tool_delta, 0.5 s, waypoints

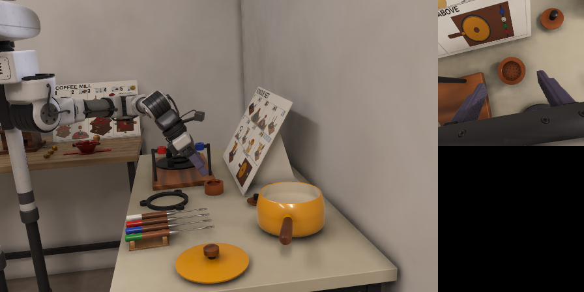R -70 361 1148, 51 86 7, 13 0 -99, 82. Base. Camera 445, -1 25 97, 100 6 0

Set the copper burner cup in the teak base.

R496501563500500500500 B500500500
